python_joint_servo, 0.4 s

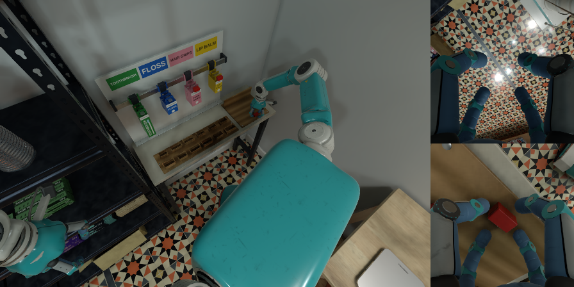R joints 67 77 -115 74 117 -42 -81, 392 -584 21, -2 1 -100, 23 97 1, 41, tips 0 -27 123, 27 0 123, 0 28 123, -27 0 123. L joints 110 95 -64 114 -51 115 -37, 294 359 516, 1 0 -100, 0 -100 0, 48, tips 0 31 123, 30 0 124, 0 -30 124, -30 0 124. Torso joints 576. Base. Camera 61 186 976, 33 -39 -86, -75 -67 1
right.servo_j([1.163, 1.347, -2.015, 1.286, 2.045, -0.728, -1.408])
right.gripper.move(0.041)
right.move_thumb(0.000, -0.027, 0.123)
right.move_index(0.027, 0.000, 0.123)
right.move_middle(0.000, 0.028, 0.123)
right.move_ring(-0.027, 0.000, 0.123)
left.servo_j([1.919, 1.656, -1.121, 1.985, -0.889, 2.005, -0.642])
left.gripper.move(0.048)
left.move_thumb(0.000, 0.031, 0.123)
left.move_index(0.030, 0.000, 0.124)
left.move_middle(0.000, -0.030, 0.124)
left.move_ring(-0.030, 0.000, 0.124)
torso.move(0.576)
base.move(0.000, 0.000, 0.000)

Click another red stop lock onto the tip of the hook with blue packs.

right.servo_j([1.158, 1.344, -2.014, 1.282, 2.046, -0.725, -1.411])
right.gripper.move(0.026)
right.move_thumb(0.000, -0.018, 0.123)
right.move_index(0.018, 0.000, 0.123)
right.move_middle(0.000, 0.018, 0.123)
right.move_ring(-0.018, 0.000, 0.123)
left.move_index(0.031, 0.000, 0.124)
left.move_middle(0.000, -0.031, 0.124)
left.move_ring(-0.031, 0.000, 0.124)
